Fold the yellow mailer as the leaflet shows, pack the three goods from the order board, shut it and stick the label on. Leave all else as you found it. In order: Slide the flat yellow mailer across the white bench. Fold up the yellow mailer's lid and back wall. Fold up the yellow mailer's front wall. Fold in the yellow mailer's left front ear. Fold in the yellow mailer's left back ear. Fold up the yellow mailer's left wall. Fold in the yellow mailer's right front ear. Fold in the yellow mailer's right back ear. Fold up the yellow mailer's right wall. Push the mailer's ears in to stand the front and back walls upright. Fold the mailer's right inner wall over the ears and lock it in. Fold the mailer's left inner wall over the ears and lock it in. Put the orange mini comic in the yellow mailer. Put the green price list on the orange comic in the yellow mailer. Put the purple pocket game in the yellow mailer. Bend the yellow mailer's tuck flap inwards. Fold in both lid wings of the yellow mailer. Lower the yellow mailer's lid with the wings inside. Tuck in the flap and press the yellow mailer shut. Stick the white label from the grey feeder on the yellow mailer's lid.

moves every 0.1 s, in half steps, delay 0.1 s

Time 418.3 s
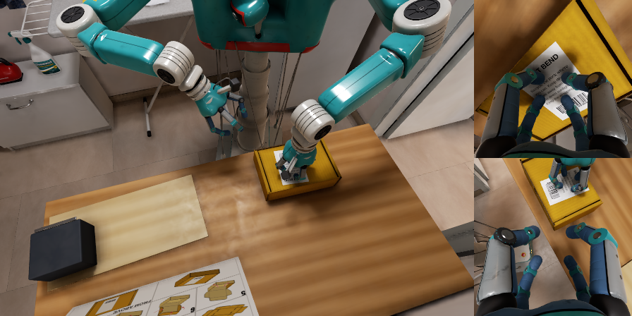C561 R497636347560579486430544444050t500468624i531500623m500532623r468500623e403598392 L538659327500600500403500475036t500524623i524500622m500475623r475500623e593582369

L492478532
L485492556
L491512537
L499522504
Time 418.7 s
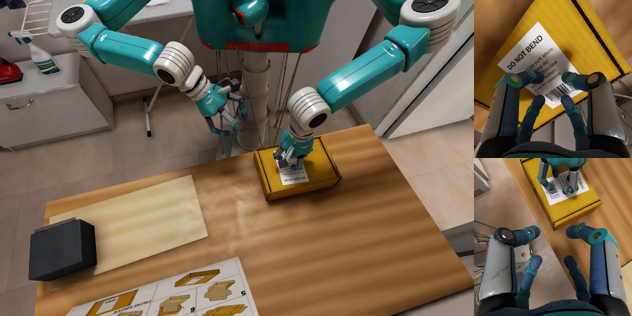C561 R497636347560579486430544444050t500468624i531500623m500532623r468500623e403598392 L536657335500600500403500475036t500524623i525500623m500475623r475500623e595579370

L502518493
hold
L499488504
L499474509i502500501
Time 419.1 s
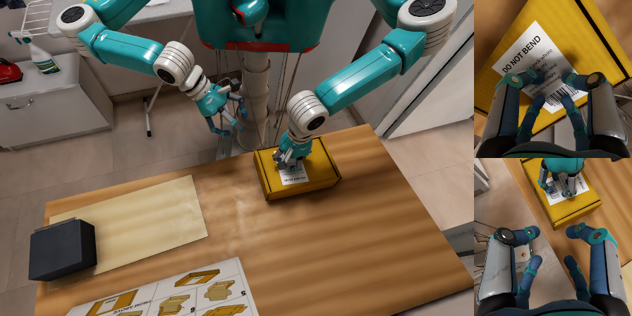C561 R497636347560579486430544444050t500468624i531500623m500532623r468500623e403598392 L537659334500600500403500475036t500524623i524500622m500475623r475500623e595580369

L492476532
L487494555
L491512537
L497522505
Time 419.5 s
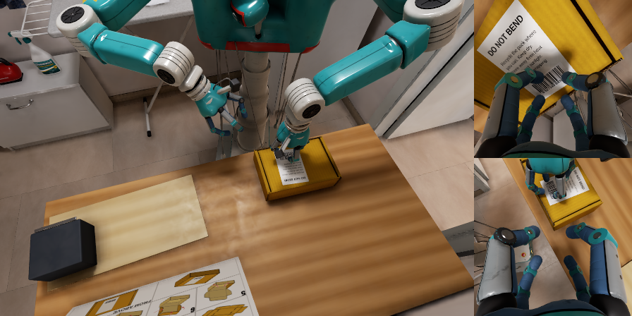C561 R497636347560579486430544444050t500468624i531500623m500532623r468500623e403598392 L535657341501600500403501475036t500524623i525500623m500475623r475500623e596577370

L502518493
L501504497
L501488502i501500501
L501476502
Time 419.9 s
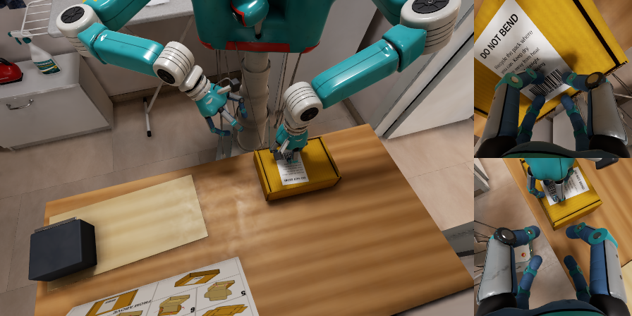C561 R497636347560579486430544444050t500468624i531500623m500532623r468500623e403598392 L535659340501600500403500475036t500524623i524500623m500475623r475500623e596579370

L501476502
hold
hold
hold
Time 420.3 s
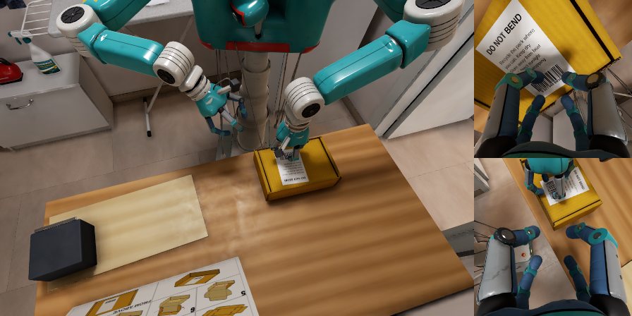C561 R497636347560579486430544444050t500468624i531500623m500532623r468500623e403598392 L535656341500600500403500475036t500524623i525500623m500475623r475500623e596577370

hold
hold
hold
R499498504
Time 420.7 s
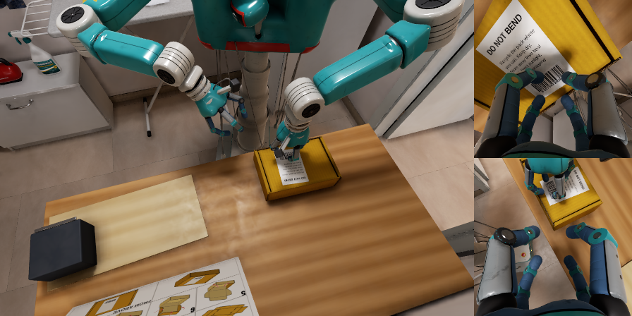C561 R497636347560579486430544444050t500468624i531500623m500532623r468500623e403598392 L535656340500600500403500475036t500524623i525500623m500475623r475500623e596577370

hold
hold
hold
L517452507491514510500t500509500i508500500m500492500r492500500
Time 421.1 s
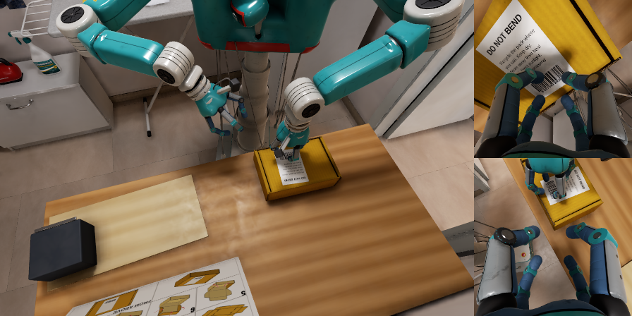C561 R497637347560579486430544444050t500468624i531500623m500532623r468500623e403598392 L535656340501600500403500475036t500524623i525500623m500475623r475500623e596577370

L539410514483528518500t500517500i517500500m500484500r484500500
L565400525480534522500m500484500r484500500e617438547
L580418532480536522500e629450564
L592432535480534522500m500495500
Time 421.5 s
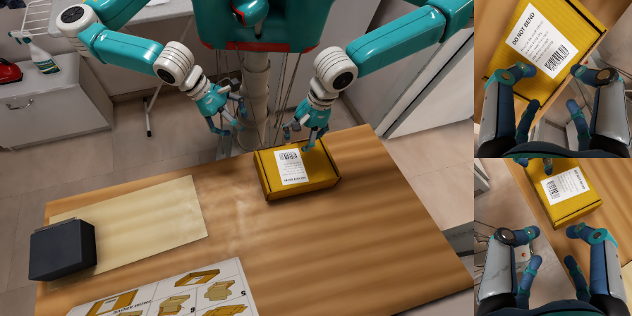C561 R497636348560579486430544444050t500468624i531500623m500532623r468500623e403598392 L545640343487599489401486495065t500540623i539500624m500461623r461500623e612568376

L599442536480534522500r498500500
L604450539479534520500
L599458536481532519500
L563474523489520512500
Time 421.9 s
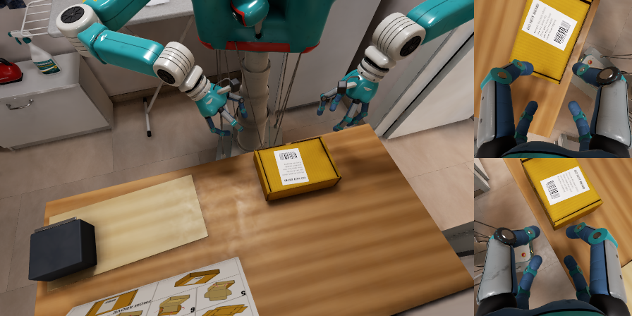C561 R497637347560579486430544444050t500468624i531500623m500532623r468500623e403598392 L565629351468592480407473523069t500541623i542500623m500459623r458500623e640564396

hold
hold
hold
hold
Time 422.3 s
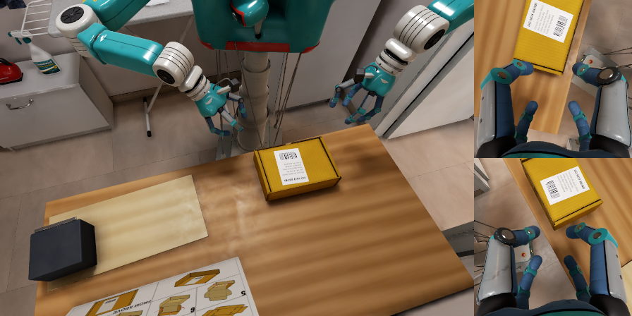C561 R497637347560579486430544444050t500468624i531500623m500532623r468500623e403598392 L570627352463591479409470530070t500541623i542500623m500459623r458500623e648564405

hold
L501498502
L503498501
R501496502
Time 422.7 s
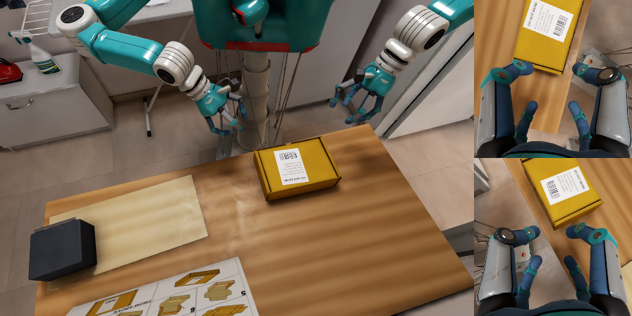C561 R497637347560579486430544444050t500468624i531500623m500532623r468500623e403598392 L570627352463591479409470529070t500541623i542500623m500459623r458500623e648564405

hold
hold
hold
hold
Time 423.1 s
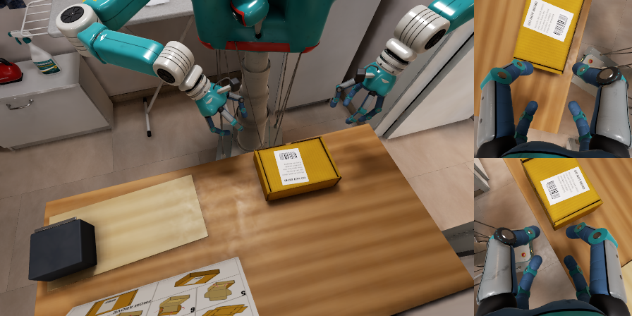C561 R497636347560579486430544444050t500468624i531500623m500532623r468500623e403598392 L571627352463591479409470529070t500541623i542500623m500459623r458500623e648564406

hold
hold
hold
hold
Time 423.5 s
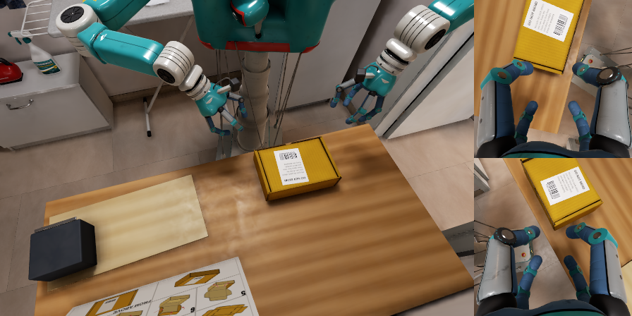C561 R497636347560579486430544444050t500468624i531500623m500532623r468500623e403598392 L571627352463591479409470529070t500541623i542500623m500459623r458500623e648564406

hold
hold
hold
hold
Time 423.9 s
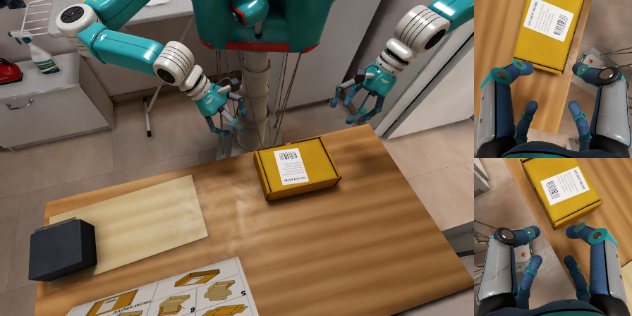C561 R497636347560579486430544444050t500468624i531500623m500532623r468500623e403598392 L571627352463591479409470529070t500541623i542500623m500459623r458500623e648564406

hold
hold
hold
hold
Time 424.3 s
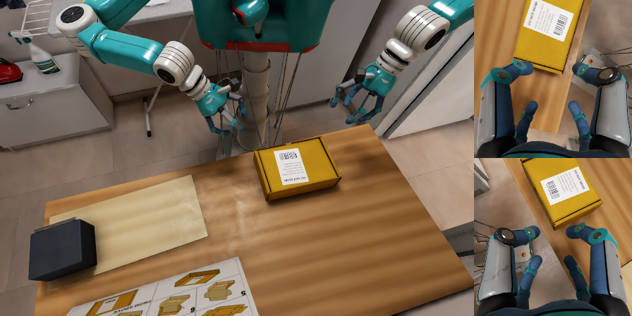C561 R497636347560579486430544444050t500468624i531500623m500532623r468500623e403598392 L571627352463591479409470529070t500541623i542500623m500459623r458500623e648564406

done
